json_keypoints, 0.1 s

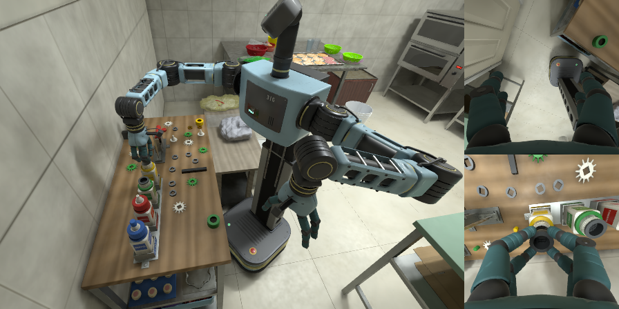R 524 -231 1042, 0 0 -100, 57 82 0, 15, tips 19 -15 130, 19 16 131, -19 16 130, -19 -16 131. L 362 341 1140, 0 0 -100, 0 -100 0, 112, tips 19 66 131, 19 -66 131, -19 -66 131, -19 66 131. Base. Camera 685 458 1628, -51 -55 -66, -76 65 5
{"right": {"points": [523.0, -231.4, 1161.7, 513.7, -245.8, 1041.7, 533.4, -217.2, 1041.8], "thumb": [19.3, -15.0, 130.2], "index": [18.6, 16.0, 130.7], "middle": [-18.6, 15.8, 130.4], "ring": [-18.6, -15.9, 130.8]}, "left": {"points": [362.0, 340.9, 1259.8, 361.7, 275.1, 1139.7, 361.8, 406.8, 1139.8], "thumb": [18.6, 66.1, 131.0], "index": [18.6, -66.1, 131.0], "middle": [-18.6, -66.1, 131.0], "ring": [-18.6, 66.1, 131.0]}, "base": [0.0, 0.0, 0.000]}

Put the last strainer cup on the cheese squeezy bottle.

{"right": {"points": [523.1, -232.4, 1160.3, 517.9, -240.8, 1040.3, 529.5, -224.1, 1040.4], "thumb": [19.1, -8.2, 127.6], "index": [18.6, 3.1, 125.5], "middle": [-18.6, 3.7, 125.6], "ring": [-18.6, -3.9, 126.7]}, "left": {"points": [362.1, 340.9, 1259.6, 361.9, 275.2, 1139.6, 362.0, 406.9, 1139.7]}, "base": [0.0, 0.2, 0.000]}
